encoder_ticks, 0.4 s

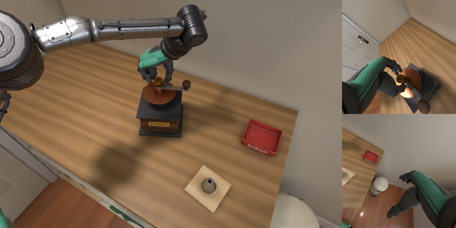R joints 104 57 -57 124 -102 103 -119, 441 -171 1131, 0 0 -100, 100 0 0, 96, tips 15 -12 123, 21 106 124, 4 106 125, -13 107 122, -28 104 102. L joints 134 34 -135 71 97 -104 131, 567 368 1019, 0 0 -100, 32 -95 0, 35, tips 14 -22 124, 24 -72 126, 6 -72 125, -10 -41 59, -22 -40 54. Torso joints 216. Base. Camera 270 3 1429, 43 46 -78, 70 -71 -3
3227,2697,1395,3463,890,3221,695,96,15,-12,123,21,106,124,4,106,125,-13,107,122,-28,104,102,3570,2432,510,2860,3152,867,3534,35,14,-22,124,24,-72,126,6,-72,125,-10,-41,59,-22,-40,54,216,0,0,2048

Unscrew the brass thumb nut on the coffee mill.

3229,2696,1396,3463,891,3222,695,96,15,-12,123,21,106,124,4,106,125,-13,107,122,-28,104,102,3591,2694,646,3163,2863,1051,3110,35,15,-22,124,24,-72,126,6,-72,125,-10,-41,64,-21,-38,58,215,0,0,2048
